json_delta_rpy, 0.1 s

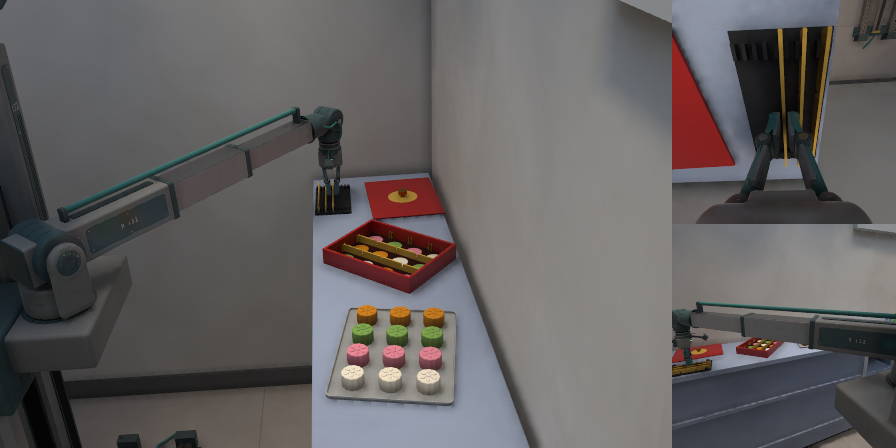R 666 694 40, 0 0 -100, -100 2 0, 10. Base. Camera 671 -1398 938, 0 90 -44, 100 -3 -6

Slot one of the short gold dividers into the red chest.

{}
